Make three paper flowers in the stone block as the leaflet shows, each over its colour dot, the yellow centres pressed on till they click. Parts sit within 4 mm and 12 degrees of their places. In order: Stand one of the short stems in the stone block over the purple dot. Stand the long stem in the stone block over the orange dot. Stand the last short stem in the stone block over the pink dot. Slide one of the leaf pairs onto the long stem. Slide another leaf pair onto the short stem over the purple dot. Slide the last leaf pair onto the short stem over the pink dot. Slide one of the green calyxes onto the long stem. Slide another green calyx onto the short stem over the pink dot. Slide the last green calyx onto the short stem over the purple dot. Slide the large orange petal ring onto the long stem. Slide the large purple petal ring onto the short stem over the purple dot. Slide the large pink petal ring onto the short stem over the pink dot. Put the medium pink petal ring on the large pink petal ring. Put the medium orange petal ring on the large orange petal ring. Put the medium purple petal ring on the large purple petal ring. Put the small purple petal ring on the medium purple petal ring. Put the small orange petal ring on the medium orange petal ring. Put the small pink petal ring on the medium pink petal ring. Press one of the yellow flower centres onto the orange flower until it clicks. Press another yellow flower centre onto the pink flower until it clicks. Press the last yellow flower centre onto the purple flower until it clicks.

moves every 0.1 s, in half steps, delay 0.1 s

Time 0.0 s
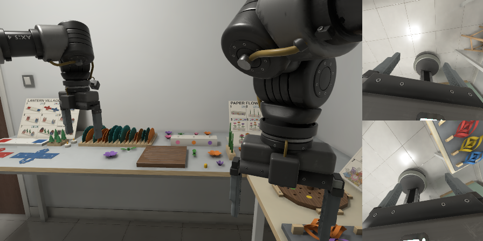C514 R538556318500600500591500459110e545484255 L428546400500600500591500459110e394487346

hold
R500498500 L500498500
R500492500e500492500 L500492500e500492500
R500482500e500482500 L500482500e500482500
R498472499e500472500 L498472499e497470501
R498464499e500464500 L498464499e499464502
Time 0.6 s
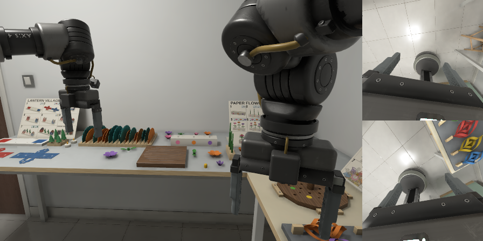C514 R538555319500600500591500459110e545483255 L429545400500600500591500459110e394486346

R498456499e500458500 L500456500e503458499
R500448500e497452501 L500448500e509454496
R500444500e496450500 L500444500e511452492
R500450500e497452501 L500448500e506454497
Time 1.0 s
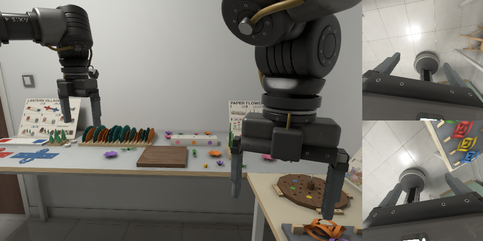C514 R538546318500600500591500459110e544475255 L428536400500600500591500459110e395478346

R500450500e498452499 L500450500e504452497
R500452500e500454500 L500454500e500454500
R500454500e500454500 L500454500e500454500
R500454500e500454500 L500454500e500454500
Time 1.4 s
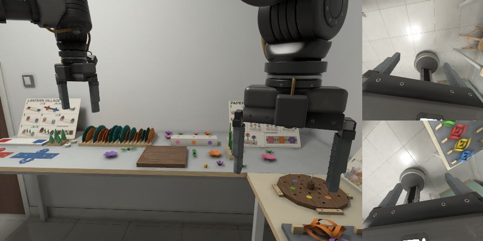C514 R538536318500600500591500459110e544465255 L428526400500600500591500459110e396469345

R500456500e500454500 L500456500e499454502
R500454500e500454500 L500454500e500454500
R500452500e500452500 L500452500e502454501
R500454500e500454500 L500452500e500454500
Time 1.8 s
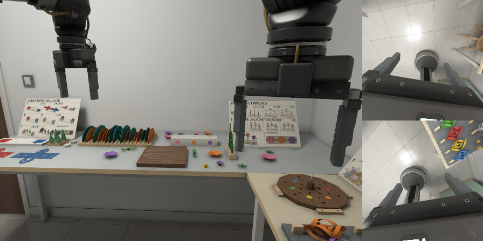C514 R538527319500600500591500459110e544456255 L429517400500600500591500459110e396460345

R500452500e500454500 L500452500e500454500
R499454497e500454500 L498454499e497452501
R498452499e500454500 L498454499e500454500
R500454500e500454500 L500454500e500454500
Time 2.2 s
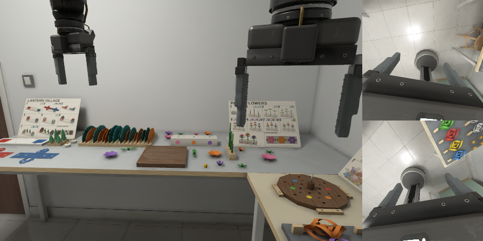C514 R538518318500600500591500459110e544447255 L429508400500600500591500459110e396450345

R500454500e500454500 L500454500e500454500
R500458500e502456501 L500456500e497454501
R500456500e500454500 L500456500e497454501
R500454500e500454500 L500454500e500454500
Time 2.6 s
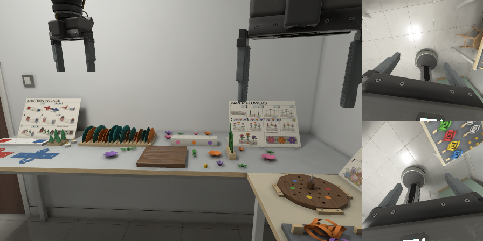C514 R538509318500600500591500459110e544438255 L428499400500600500591500459110e396441345

R500450500e498452499 L500452500e503454499
R498454499e500454500 L498454499e500454500
R500454500e500454500 L500454500e500454500
R500456500e502456501 L500454500e497454501
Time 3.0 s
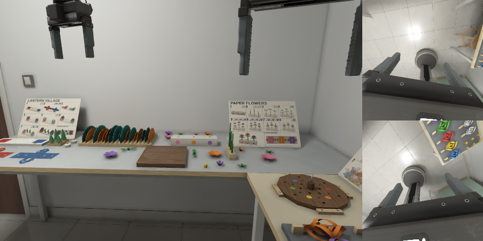C514 R538499318500600500591500459110e544429255 L428490400500600500591500459110e396432345

R500452500e500454500 L500452500e500454500
R498454499e500454500 L500454500e500454500
R498456499e500454500 L500456500e499454502
R500462500e504458500 L498462499e492456507
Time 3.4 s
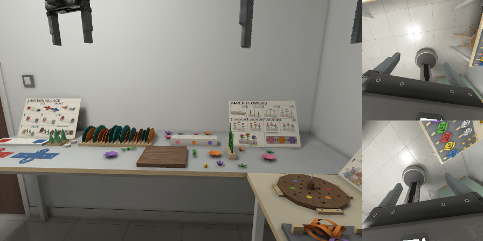C514 R538490319500600500591500459110e544420255 L429481400500600500591500459110e396423345

R500468500e506464501 L498470499e486460508
R500478500e504476500 L500480500e490472506
R500488500e503486499 L500488500e496486503
hold
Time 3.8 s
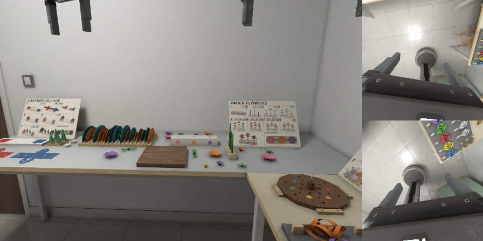C514 R538484318500600500591500459110e545412255 L428474400500600500591500459110e394415346

hold
hold
hold
L497500496
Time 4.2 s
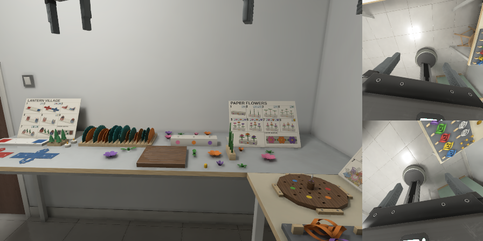C514 R538484318500600500591500459110e545412255 L429474400500600500591500459110e394415347

L493504487
L487508474e446482497
L476516452e416472494
L468522434e397468491
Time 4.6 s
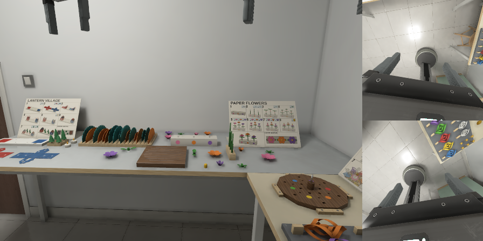C514 R538484319500600500591500459110e545412255 L428475398500600500591500459110e389413347

L463524422e393476490
L463526419e403486494
L466524426
L472522439
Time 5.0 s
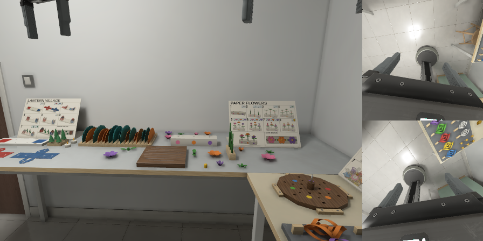C514 R538483318500600500591500459110e545412255 L421480383500600501591500459110e369409345

L482516455
L487510470
L492506482
L494502490
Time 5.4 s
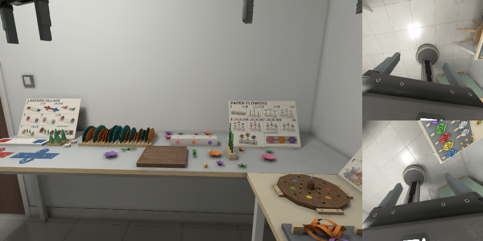C514 R538484318500600500591500459110e545412255 L417483374500600500591500459110e359409345

hold
L498500499
hold
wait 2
B504500505
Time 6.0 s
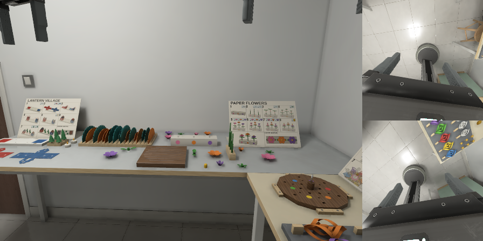C514 R538484318500600500591500459110e545412255 L416484372500600500591500459110e358410346

B514500518
B528501536
R499504513 B541502551
R497506521 L498508520 B548502559
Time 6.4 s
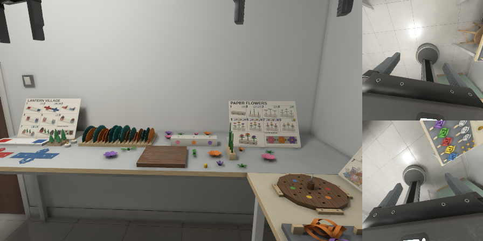C514 R536483328500600501593500464110e546412268 L411483375500600501593500464110e355410348

B548502558
B541502552
B530501539
B515501519
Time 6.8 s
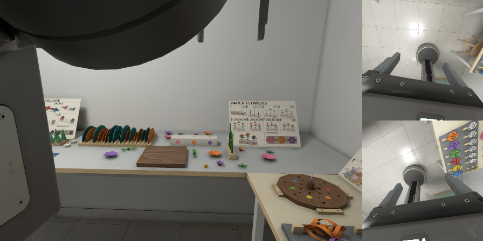C514 R526485370500600499598500480110e546412308 L395485395500600499598500480110e344410354

R502492476 B506500504
R506494478 L507492479 B506500498
B511500497
B518500497
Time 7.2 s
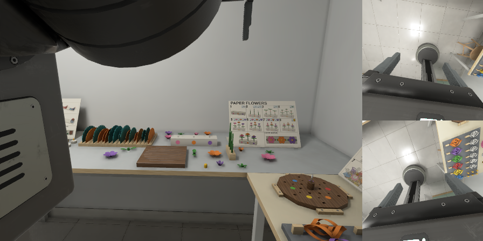C514 R523483375500600500599500483110e546412317 L391483395500600500599500483110e342410356

R500508521 B525500497
B531500497
B536500496
B541500495
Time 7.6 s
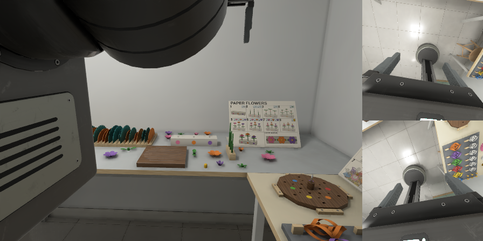C514 R526484386500600500598500482110e548412326 L394484408500600500599500483110e345410367

B544500494
B549500493
B554500493
B559500493
